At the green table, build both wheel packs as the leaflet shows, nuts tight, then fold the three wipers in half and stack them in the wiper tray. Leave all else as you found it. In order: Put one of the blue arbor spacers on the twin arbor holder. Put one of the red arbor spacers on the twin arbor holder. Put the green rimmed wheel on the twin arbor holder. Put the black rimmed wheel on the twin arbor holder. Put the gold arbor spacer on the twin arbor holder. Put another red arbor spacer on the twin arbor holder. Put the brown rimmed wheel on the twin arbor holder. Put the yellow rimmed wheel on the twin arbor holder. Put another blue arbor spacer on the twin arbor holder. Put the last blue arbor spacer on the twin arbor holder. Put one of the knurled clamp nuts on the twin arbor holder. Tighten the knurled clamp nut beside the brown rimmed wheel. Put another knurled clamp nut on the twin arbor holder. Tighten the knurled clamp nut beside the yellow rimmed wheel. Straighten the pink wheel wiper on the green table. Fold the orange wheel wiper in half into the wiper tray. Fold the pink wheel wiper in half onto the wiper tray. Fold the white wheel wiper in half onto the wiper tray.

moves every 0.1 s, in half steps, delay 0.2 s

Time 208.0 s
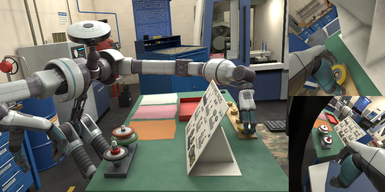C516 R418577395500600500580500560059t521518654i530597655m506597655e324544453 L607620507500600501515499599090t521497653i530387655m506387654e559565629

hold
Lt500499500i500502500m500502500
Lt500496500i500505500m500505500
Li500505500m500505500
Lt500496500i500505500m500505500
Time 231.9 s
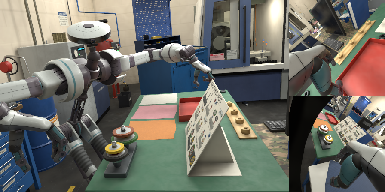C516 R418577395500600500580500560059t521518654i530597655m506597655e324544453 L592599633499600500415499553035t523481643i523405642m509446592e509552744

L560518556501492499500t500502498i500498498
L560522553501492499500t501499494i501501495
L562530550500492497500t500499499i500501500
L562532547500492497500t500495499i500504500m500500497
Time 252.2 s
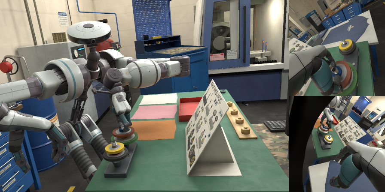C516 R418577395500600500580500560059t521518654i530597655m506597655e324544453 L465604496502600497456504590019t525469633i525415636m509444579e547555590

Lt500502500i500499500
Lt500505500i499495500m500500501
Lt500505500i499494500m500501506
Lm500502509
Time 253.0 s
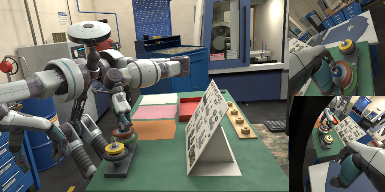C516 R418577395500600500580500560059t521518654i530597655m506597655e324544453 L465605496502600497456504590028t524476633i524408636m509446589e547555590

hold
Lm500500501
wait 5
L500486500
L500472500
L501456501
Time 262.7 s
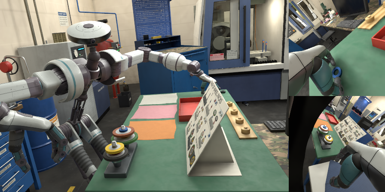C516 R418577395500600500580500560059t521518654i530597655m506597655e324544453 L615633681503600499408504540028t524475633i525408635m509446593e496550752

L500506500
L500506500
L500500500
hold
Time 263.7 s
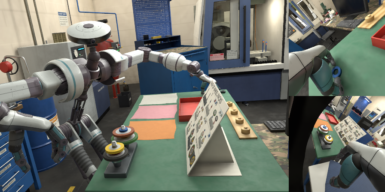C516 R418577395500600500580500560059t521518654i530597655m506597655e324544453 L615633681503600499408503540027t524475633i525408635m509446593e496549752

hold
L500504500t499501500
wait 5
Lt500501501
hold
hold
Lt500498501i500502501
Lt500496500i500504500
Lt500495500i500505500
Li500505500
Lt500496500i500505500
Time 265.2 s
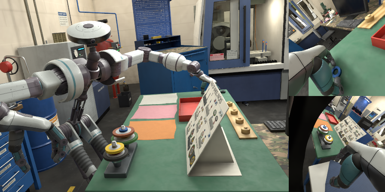C516 R418577395500600500580500560059t521518654i530597655m506597655e324544453 L615633681503600499408503540024t524473633i525411635m509446593e496549751

Li500505500
Lt500501500i500501500m500500499
L500502500t500499499i500502499m500500496
Lt501498499i501503498
Lt501496499i501504498m500500496
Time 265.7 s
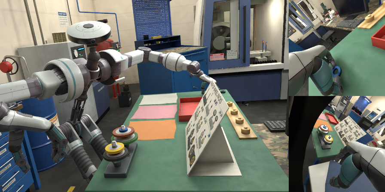C516 R418577395500600500580500560059t521518654i530597655m506597655e324544453 L615633681503600499408504540021t524471633i525415635m509446593e496549752

L500502500m500500496
Li500504499m500500496
Lm500500496
Lm500500496
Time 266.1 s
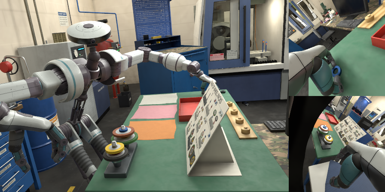C516 R418577395500600500580500560059t521518654i530597655m506597655e324544453 L615633682503600499408503540019t525470633i526415635m509445587e496549752

hold
Lm500500496
hold
hold
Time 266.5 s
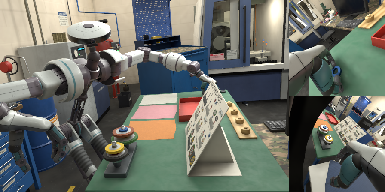C516 R418577395500600500580500560059t521518654i530597655m506597655e324544453 L615633681503600499408503540019t525469633i525415635m509445582e496549752

L500498500m500499498
L500492500
L500488500
L500484500
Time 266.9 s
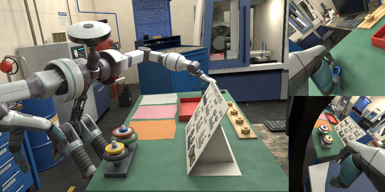C516 R418577395500600500580500560059t521518654i530597655m506597655e324544453 L615633681503600499408503540019t525470633i525415635m509445579e496549752

L500480500
L501478499
L501480499
L500478500
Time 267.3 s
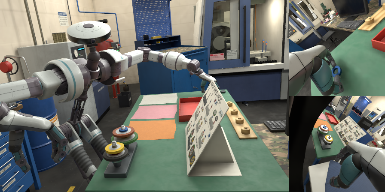C516 R418577395500600500580500560059t521518654i530597655m506597655e324544453 L615629681503600499408504540019t525470633i525415635m509444578e495549752

L501474501
L501476501
L500486500
hold
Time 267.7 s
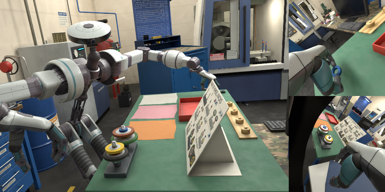C516 R418577395500600500580500560059t521518654i530597655m506597655e324544453 L615625681504600499408504540019t525470633i525415635m509444578e494549752

L500500500
hold
L497498497
L490490494
L482478487500504500500t499498499i501505499
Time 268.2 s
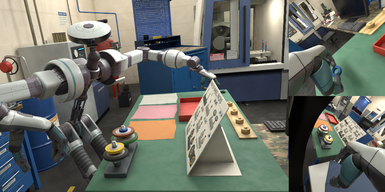C516 R418577395500600500580500560059t521518654i530597655m506597655e324544453 L615624681503600499408504540019t525470633i525415635m509444578e494548752

L473466479500506500500
L466458472500508500500
L457454464500508500500e482502508
L452454457499510501500e482502508
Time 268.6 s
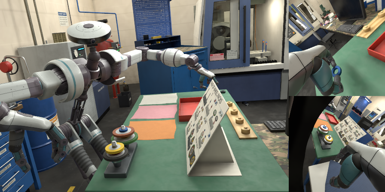C516 R418577395500600500580500560059t521518654i530597655m506597655e324544453 L611619678504600499409504542019t525469633i526415635m509444578e492548753

L452458452499510501500e486502506
L453466448499508501500e490498505
L454474440500508500500
L452482436499508501500
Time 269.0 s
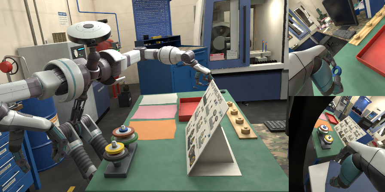C516 R418577395500600500580500560059t521518654i530597655m506597655e324544453 L601609669504600498412504548019t524469633i526415635m509444578e488548755

L454482432499508501500e508504497
L454484432500508500500e512506495
L455484430500508500500e517504493
L455484433499508501500e523506489
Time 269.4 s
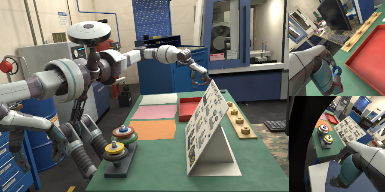C516 R418578395500600500580501560059t521518654i530597655m506597655e324544453 L591605656504600498415504553019t524469633i526415635m509444578e488547755

L452488433500508503500
L454482432500508500500
L454488432499510501500
L454484432499510501500
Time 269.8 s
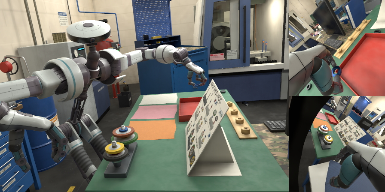C516 R418577396499600500580501560059t521518654i530597655m506597655e324543453 L582602641504600498418504558019t524469633i526415635m509444578e492549753

L454484432499508501500
L455484433500508500500
L454486432500508500500e542510473
L454484432500508500500e545512470
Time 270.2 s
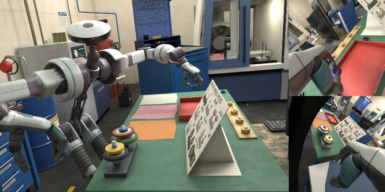C516 R418577395499600500580501560059t521518654i530597655m506597655e324543453 L572599627503600497422504562019t524469633i526415635m509444578e499549750

L454484432499508501500
L454482432499508501500
L452486433500508500500
L454486432500508500500
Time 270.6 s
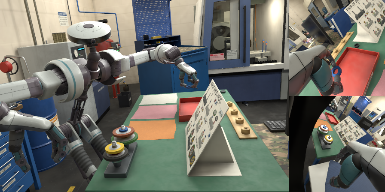C516 R418577395500600500580501560059t521518654i530597655m506597655e324544453 L562595613503600497426504567019t524469633i526415635m509444578e508550744

L454486432499508501500
L454484432499508501500
L454484432500510500500
L454486432500510500500e560496436
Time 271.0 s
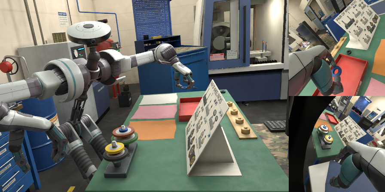C516 R418577395499600500580501560059t521518654i530597655m506597655e324544453 L553592599503600497429504571019t524469633i526415635m509444578e520552735

L454486432500508500500
L454486432500508500500
L451490432501508501500
L454492432499506501500
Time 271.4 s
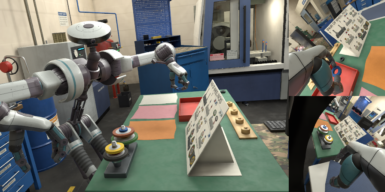C516 R418577395499600500580501560059t521518654i530597655m506597655e324544453 L543589585503600497434504575019t524469633i526415635m509444578e532552723

L454494432499504501500
L454496432500504500500
L453498429500504500500e548494404
L453500429500504500500e544494405
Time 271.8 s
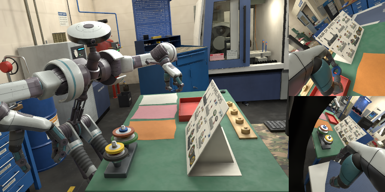C516 R418577396499600500580501560059t521518654i530597655m506597655e324544453 L533588570502600497437504578019t524469633i526415635m509444578e544552706

L453500429500504500500e540496401
L454500432500504500500e534498399
L454498432499504499500e528494399
L452498431499504499500e525496399
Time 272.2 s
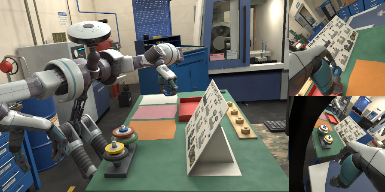C516 R418577395499600500580501560059t521518654i530597655m506597655e324544453 L524587555502600497439504579019t524469633i526415635m509444578e554551686

L452500431500506500500e519498397
L453500429e515496396
L455500430500504500500e510494399
L455500430497504500500e503494401
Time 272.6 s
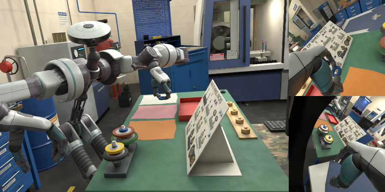C516 R418577395499600500580501560059t521518654i530597655m506597655e324544453 L514587541502600497442504581019t524469633i526415635m509444578e559550664

L454500432497504500500
L454498432499504499500
L452498431500504500500
L452500431500504500500e489490407
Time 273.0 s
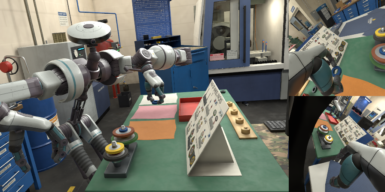C516 R418577395499600500580501560059t521518654i530597655m506597655e324544453 L505587526502600497444504583019t524469633i526415635m509444578e561549643

L452500431500504500500
L454498432497504500500
L454500432497504500500
L455500430499504499500e477492418
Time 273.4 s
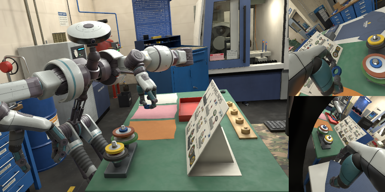C516 R418577395499600500580501560059t521518654i530597655m506597655e324544453 L495587512502600497446504584019t524469633i526415635m509444578e559548623

L455500430500504500500
L452500431499504501500
L452500431497504500500
L454500432499504499500e467492428
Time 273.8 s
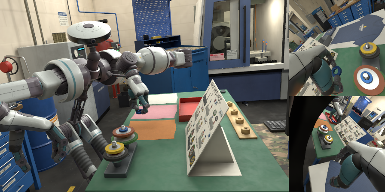C516 R418577395499600500580501560059t521518654i530597655m506597655e324544453 L486587497502600497449504586019t524469633i526415635m509444578e554547605

L454500432499504499500
L454498432497504500500
L454500432499504501500
L455498430500504500500e459492437
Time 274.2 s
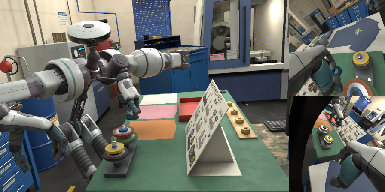C516 R418577396499600500580501560059t521518654i530597655m506597655e324544453 L476587482502600497451504587019t524469633i526415635m509444578e547546589

L455500430499504499500e457492437
L456504435497504500500e460496446
L461516444497504500500
L470522455
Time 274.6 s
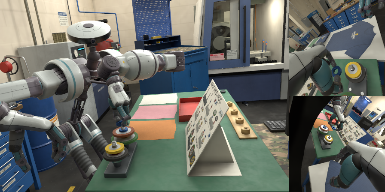C516 R418578395499600500580501560059t521518654i530597655m506597655e324544453 L466587468502600497454504588019t524469633i526415635m509444578e538545575

L478534470e477512472
L486534480e488492487
L495532490e494486495
L499522499e500482503
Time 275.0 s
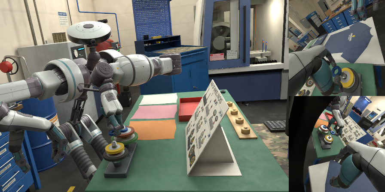C516 R418578395499600500580501560059t521518654i530597655m506597655e324544453 L460593459502600496455504589019t524469633i526415635m509444578e531547567

L500518503
L500502500500502500500
hold
hold
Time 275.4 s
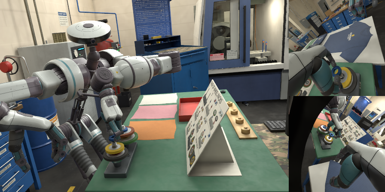C516 R418577396500600500580500560059t521518654i530597655m506597655e324544453 L460597458502600496455505589019t524469633i526415635m509444578e531544566

L500502500
L499506501
L499510501
L499510501
L500508500
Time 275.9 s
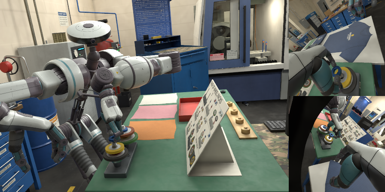C516 R418577395500600500580500560059t521518654i530597655m506597655e324544453 L460597458502600496455505589019t524469633i526415635m509444578e531545566

L500506500
L500506500
L500506500
L500506500
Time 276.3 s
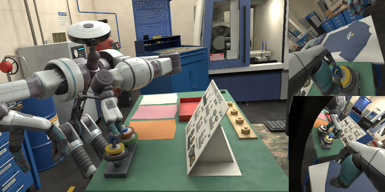C516 R418577395500600500580500560059t521518654i530597655m506597655e324544453 L460599459502600496455505589019t524469633i526415635m509444578e531546566

L500506500
L500508500
L500508500
L501510499
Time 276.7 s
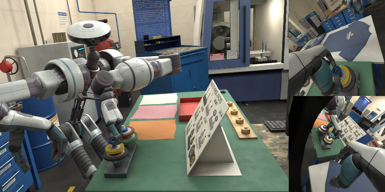C516 R418577396500600500580500560059t521518654i530597655m506597655e324544453 L460600459502600496455505589019t524469633i526415635m509444578e531547566

L501508499
L501510499
L500510500
L501514499
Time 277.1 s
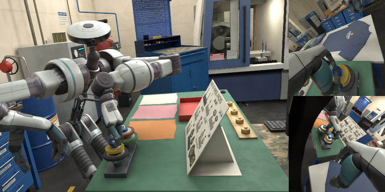C516 R418577396500600500580500560059t521518654i530597655m506597655e324544453 L460602459502600496456505589019t524470633i526415635m509444578e531548566

L501514499
L500512500
L500512500
L501512499
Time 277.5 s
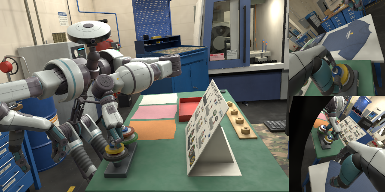C516 R418577396500600500580500560059t521518654i530597655m506597655e324544453 L460604459502600496455505589019t524470633i526415635m509444578e531549566

L501510499
L500500500
hold
hold
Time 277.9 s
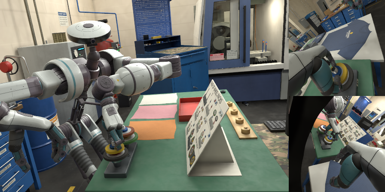C516 R418577396500600500580500560059t521518654i530597655m506597655e324544453 L460606459502600496455505589019t524469633i526415635m509444578e531550566

hold
hold
hold
Lt499499500i500503499
Lt500499500i500501500
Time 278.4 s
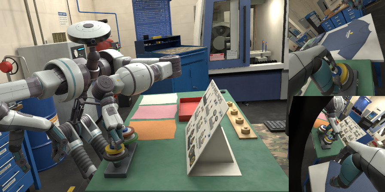C516 R418577395500600500580500560059t521518654i530597655m506597655e324544453 L460606459502600496455505589020t524469633i525414635m509444578e531550566

Lt500501500i500499500
hold
Lt500502500i500499500
Lt500502500i500499500
Lt500505500i499495500
Lt500507501i499493500m500501506
Li499494499m500500507
Lt500504500m500500507
Li500501500m500500507
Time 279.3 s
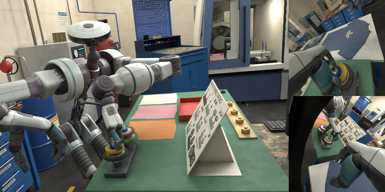C516 R418577396500600500580500560059t521518654i530597655m506597655e324544453 L460606459502600496455505589029t524476633i525408635m509445582e531550566

Lt500502500m500500506
Lt500501501m500501505
Lt500500501
hold
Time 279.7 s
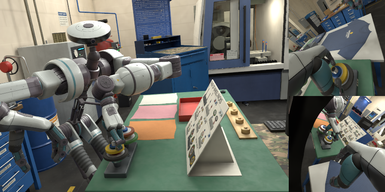C516 R418577395500600500580500560059t521518654i530597655m506597655e324544453 L460606459502600496455504589032t524479633i524407635m509445591e531550566

Lt500499501m500500501
hold
hold
L501492499
L501480499t500499500
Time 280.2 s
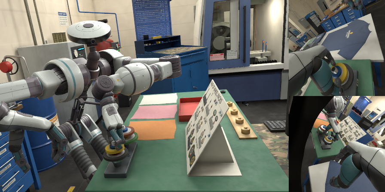C516 R418577396500600500580500560059t521518654i530597655m506597655e324544453 L460605459502600496455504589030t524477634i524408635m509446593e531550566

L501462499
L501450501
L505444507e502468504
L509446514e508464512
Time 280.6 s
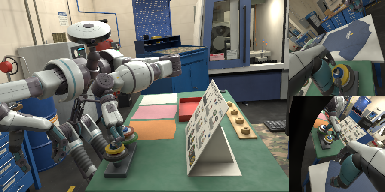C516 R418578395500600500580500560059t521518654i530597655m506597655e324544453 L460601459502600496455505589029t524477634i524408635m509446593e531548566

L517454523501498501500
L525464535501496501500
L533480548501496501500
L539488553501496501500e535490548
